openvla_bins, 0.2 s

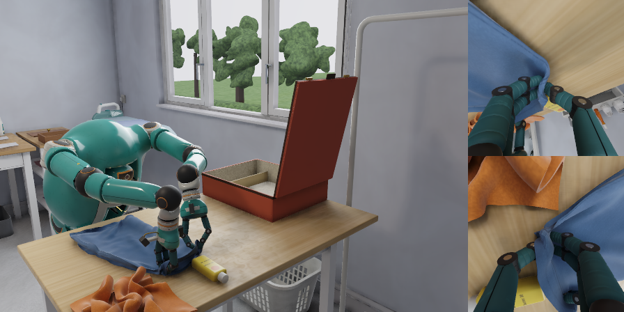R -197 333 1153, -7 93 36, -58 -34 74, 1, tips 0 -5 144, 12 12 146, -12 13 145. L -112 287 1252, 18 96 -20, 98 -19 -2, 0, tips 0 3 144, 12 -13 146, -12 -14 146. Base. Camera 624, -1 -97 -25

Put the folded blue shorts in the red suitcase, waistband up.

128 128 128 128 128 128 0 128 128 128 128 128 128 128 128 128 128 128 128 128 128 128 0 128 128 128 128 128 128 128 128 128 128 128 128
